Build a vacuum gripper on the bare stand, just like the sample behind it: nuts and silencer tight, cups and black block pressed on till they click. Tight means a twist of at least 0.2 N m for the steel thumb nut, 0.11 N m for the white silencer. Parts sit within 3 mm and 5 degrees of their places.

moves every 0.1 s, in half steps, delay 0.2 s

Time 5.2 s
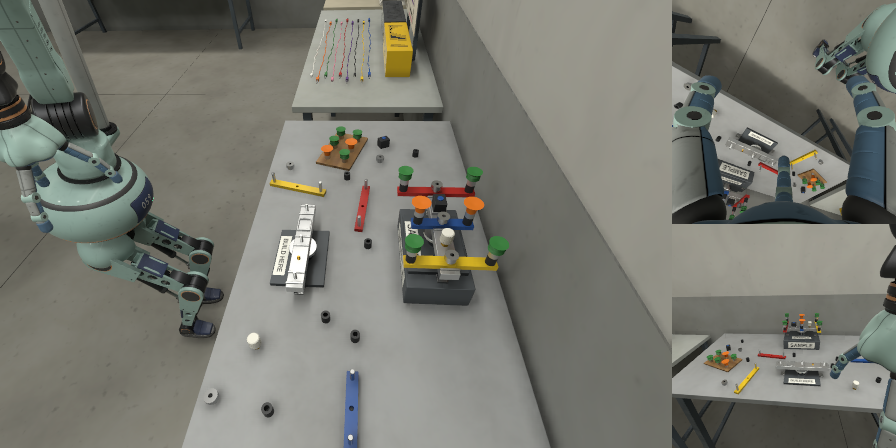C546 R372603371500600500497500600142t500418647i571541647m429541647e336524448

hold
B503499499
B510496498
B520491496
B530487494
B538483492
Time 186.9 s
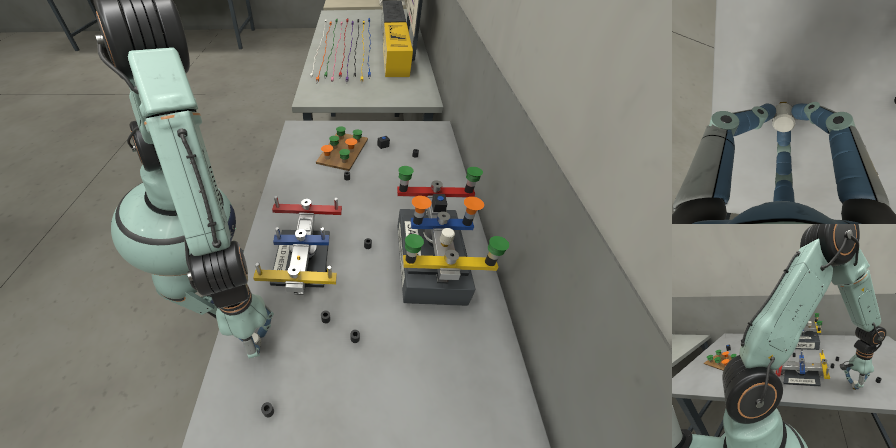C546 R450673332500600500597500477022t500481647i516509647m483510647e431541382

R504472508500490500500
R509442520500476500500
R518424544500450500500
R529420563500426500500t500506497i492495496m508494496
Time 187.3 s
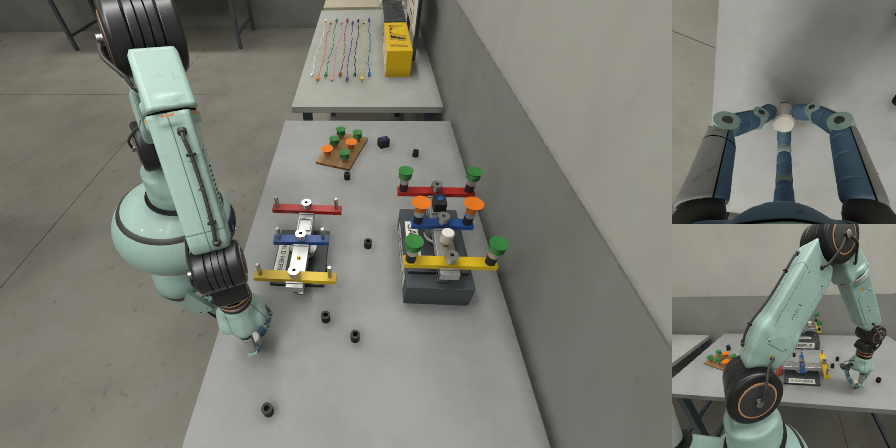C546 R450671332500600500598500480021t500482647i516509646m483510647e430540384

R534426572500414500500t500507497i491495496m509494496
R532436574500412500500t500508496i490494495m510493494
R534446572502412501500m511493494
R534454572502412501500
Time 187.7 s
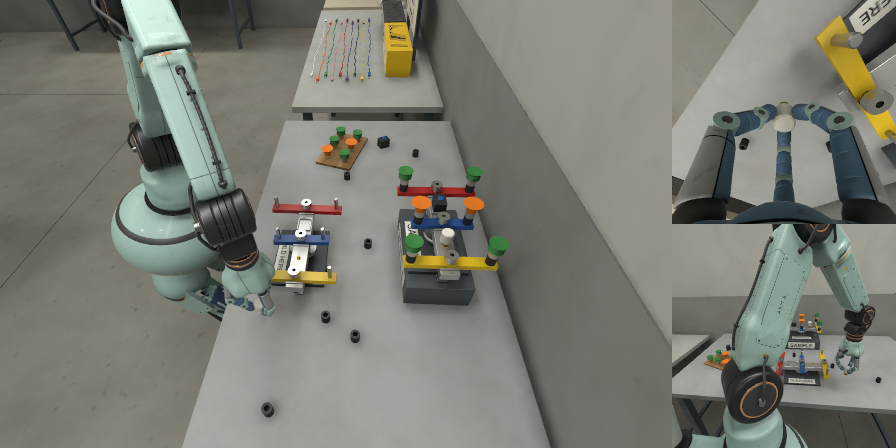C546 R457652346500600499593500538021t500482646i516509646m483510647e424529404

R534464572500412500500
R534472572500412500500
R532486571502414501500
R530502567502418501500
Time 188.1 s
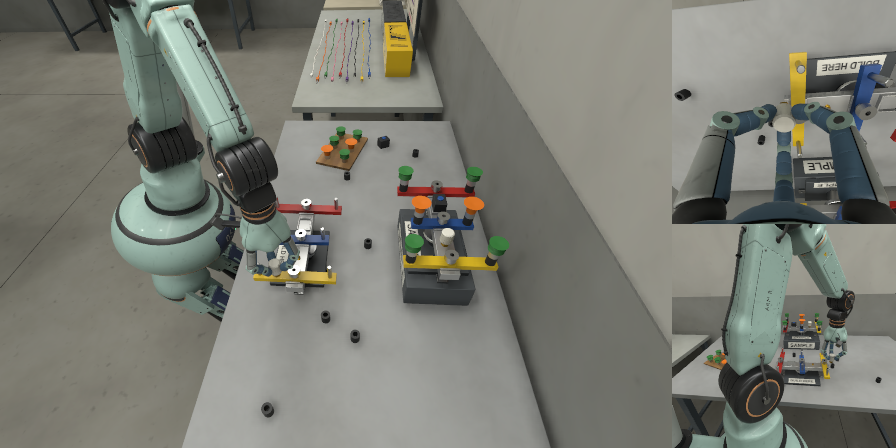C546 R464643362500600499548501588021t500482646i516509646m484509646e419525415

R526528553501434498500
R518548538501454498500
R509548520503476500500
R503536505
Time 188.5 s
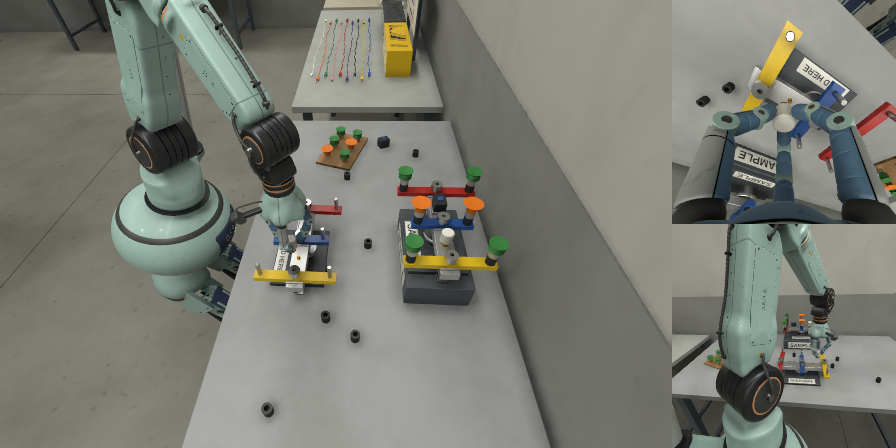C546 R470646375500600499494501600021t500482646i516509646m484509646e421525417

R500518500500500500500
hold
R500500500
hold
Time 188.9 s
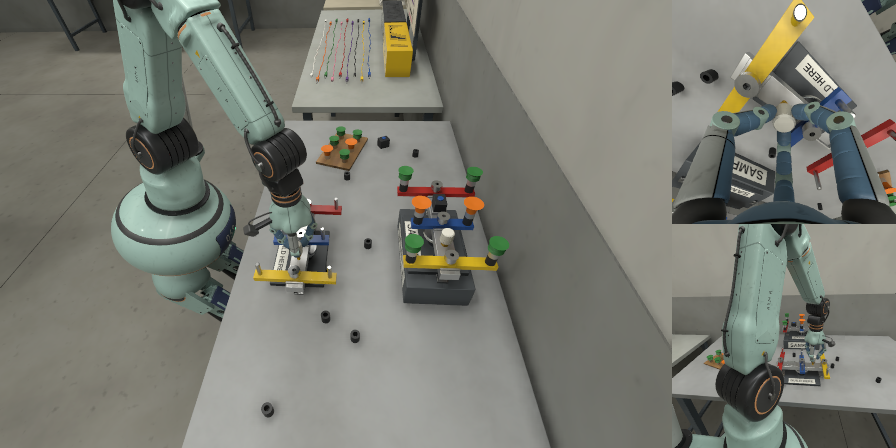C546 R471652377500600500487500599021t500482646i516509646m484509646e424526415

hold
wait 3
R500502500
R500504500
R500506500
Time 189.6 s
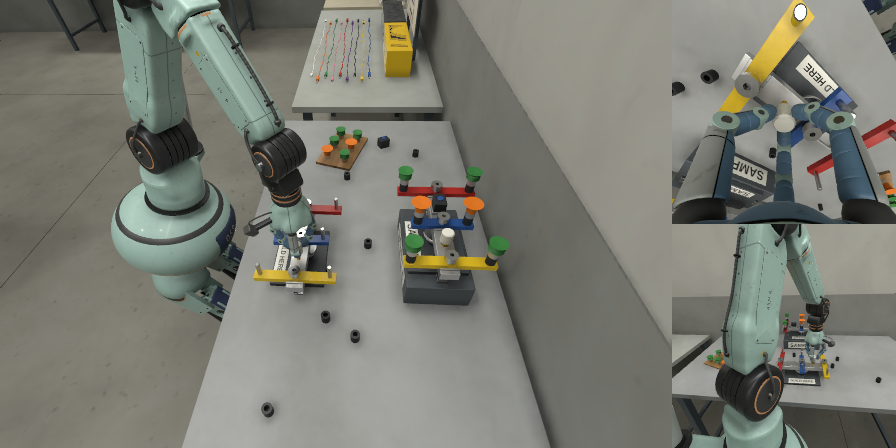C546 R471652377500600500488500599021t500482646i516509646m484509646e425526415

R500508500
R501508498
R501508498
R500508500
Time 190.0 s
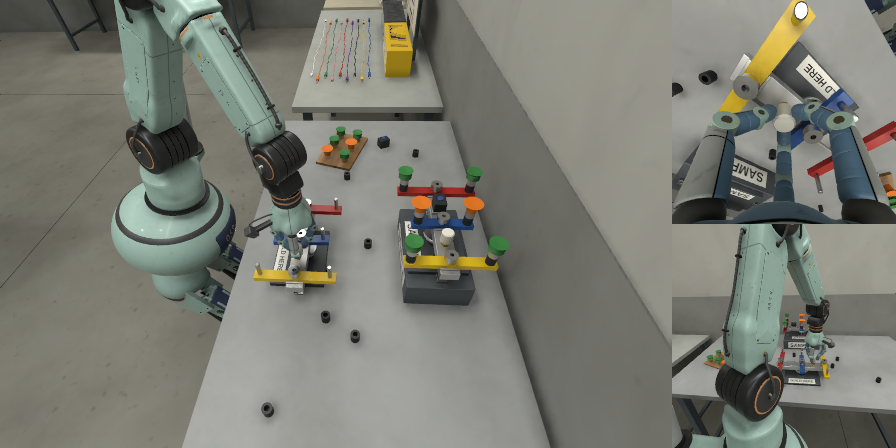C546 R471654377500600500488500599021t500482646i516509646m484509646e426527414

R500506500
hold
hold
R500502500500548500500
R500502500500596500500
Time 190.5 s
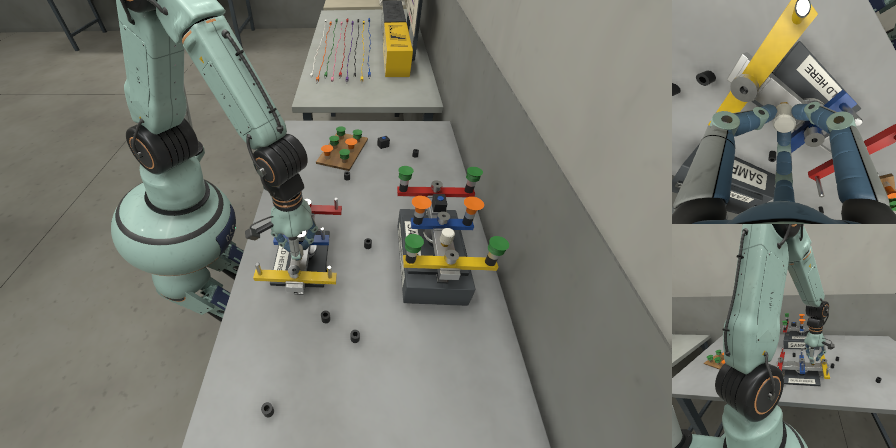C546 R471655377500600500488500599021t500482646i516509646m484510646e426527413

R498500499500612500500i489495495m510492495
R498500499501616498500
R500502500501614498500
R500502500500614500500
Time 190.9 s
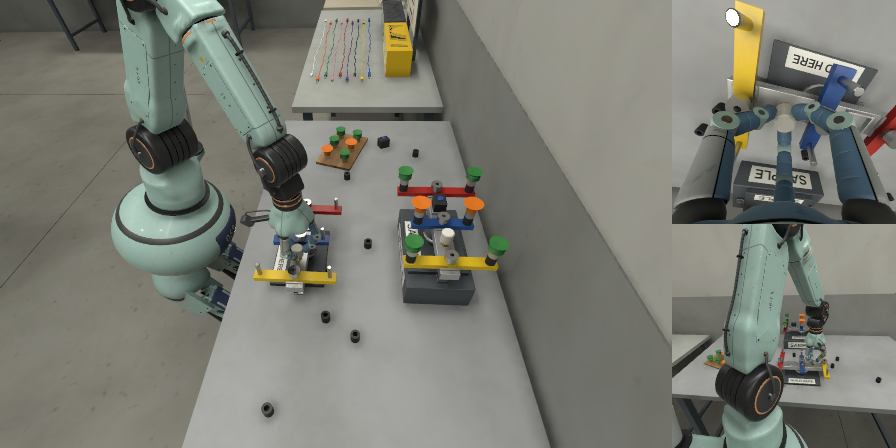C546 R471655377500600500553500585021t500482646i516509646m484510646e426527414

R500500500500614500500
R500500500500616500500
R500502500500614500500
R500502500501614498500
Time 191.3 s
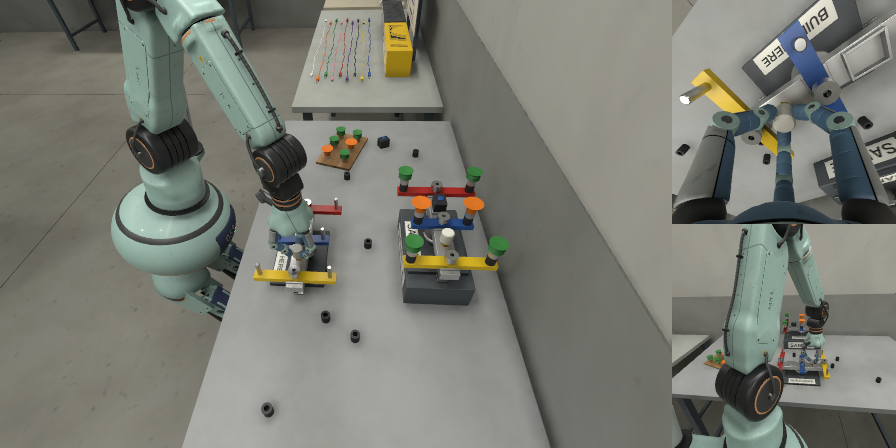C546 R471655377500600500599500514021t500482646i516509646m484509646e426527414

R500500500501614498500
R500500500503614500500
R500502500502614501500
R500502500500616500500
